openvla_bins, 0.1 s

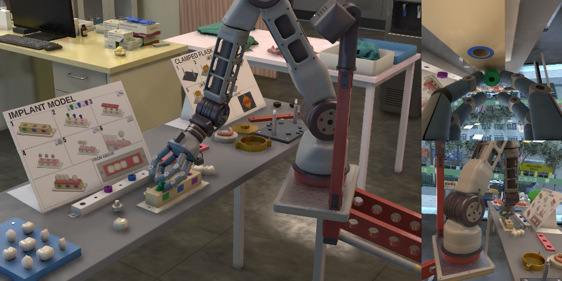R -138 106 1753, -57 76 -32, 71 26 -66, 21, tips 18 -18 147, 18 19 148, -18 16 147, -18 -17 147. Base. Camera 826, 0 -93 -37

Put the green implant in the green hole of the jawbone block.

128 128 128 128 128 128 7 128 134 124 128 119 123 128 120 123 128 136 123 128 128 128
